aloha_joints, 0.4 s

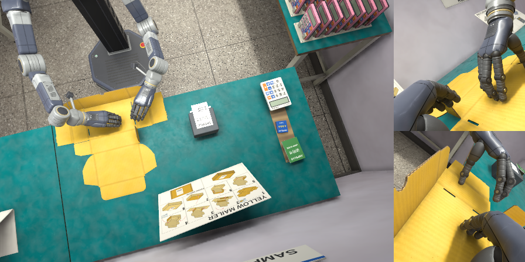R joints 4 67 -41 36 73 -80 -69, 623 -20 795, 2 3 -100, 8 100 3, 96, tips 14 -11 122, 21 106 124, 3 107 125, -13 107 122, -28 104 102. L joints 26 32 -22 79 61 -61 -42, 619 141 822, 32 -41 -85, -72 48 -50, 86, tips 15 2 125, 21 -99 126, 4 -100 125, -12 -100 121, -27 -98 105. Torso joints 466. Base. Camera 1005 338 1937, -19 4 -98, 25 97 0
[0.455, 0.557, -0.376, 1.387, 1.064, -1.060, -0.727, 0.90, 0.015, 0.002, 0.125, 0.021, -0.099, 0.126, 0.004, -0.100, 0.125, -0.012, -0.100, 0.121, -0.027, -0.098, 0.105, 0.078, 1.169, -0.714, 0.623, 1.273, -1.391, -1.209, 1.00, 0.014, -0.011, 0.122, 0.021, 0.106, 0.124, 0.003, 0.107, 0.125, -0.013, 0.107, 0.122, -0.028, 0.104, 0.102, 0.466, 0.000, 0.000, 0.000]

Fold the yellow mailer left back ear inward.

[0.446, 0.545, -0.377, 1.353, 1.079, -1.038, -0.760, 0.96, 0.015, 0.008, 0.124, 0.021, -0.099, 0.126, 0.004, -0.100, 0.125, -0.012, -0.100, 0.121, -0.028, -0.100, 0.105, 0.131, 1.262, -0.748, 0.722, 1.283, -1.505, -1.018, 1.00, 0.015, -0.012, 0.123, 0.021, 0.106, 0.124, 0.005, 0.106, 0.125, -0.013, 0.107, 0.122, -0.028, 0.104, 0.102, 0.464, 0.000, 0.000, 0.001]
